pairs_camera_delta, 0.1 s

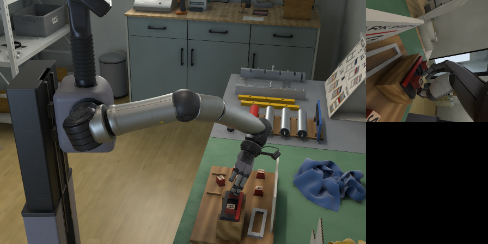R 157 201 1417, -41 84 35, -21 29 -93, 31, tips 13 17 104, 20 61 105, 5 61 105, -8 35 49. Base. Camera 951, 0 -89 -46

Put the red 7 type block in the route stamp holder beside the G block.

position x=-1 y=-14 z=-2 rotation rx=+0.0 ry=-0.4 rz=-0.9 grip=+7 thumb thumb_x=+0 thumb_y=-4 thumb_z=+0 index index_x=+0 index_y=+4 index_z=+0 middle middle_x=+0 middle_y=+4 middle_z=+0 ring ring_x=+0 ring_y=-1 ring_z=+5
